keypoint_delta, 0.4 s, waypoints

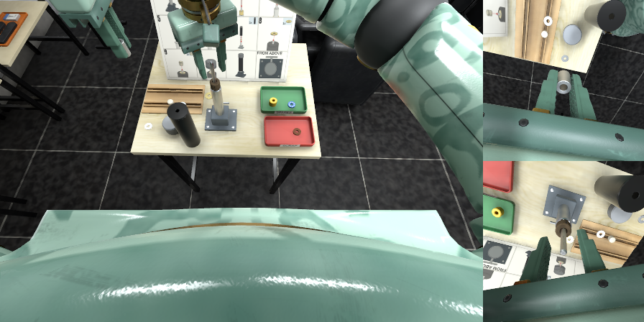R -66 331 353, 1 100 -1, -88 0 -47, 37. L -236 273 348, -1 100 0, -2 0 -100, 17. Base. Head 0 69. Camera 1321, 0 93 36, 100 0 0

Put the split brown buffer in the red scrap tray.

R501541498498500503499500501 L500500500500500505500500495 B500500500 E500497
